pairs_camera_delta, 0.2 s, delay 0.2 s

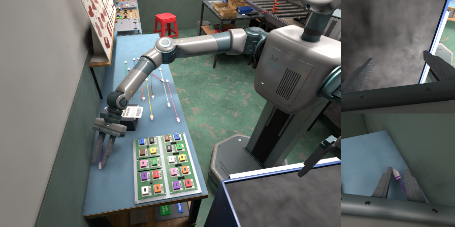R -290 195 782, -27 96 -4, -93 -26 27, 32. L 370 191 439, 1 72 70, -47 -61 63, 128. Base. Camera 1509, -1 -72 -70

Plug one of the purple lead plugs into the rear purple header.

R: position x=+0 y=+9 z=+4 rotation rx=+0.0 ry=+0.0 rz=+0.1 | L: position x=+0 y=+0 z=+0 rotation rx=-0.1 ry=+0.0 rz=+0.0 | base forward=+0 left=+0 turn_left=+0.0
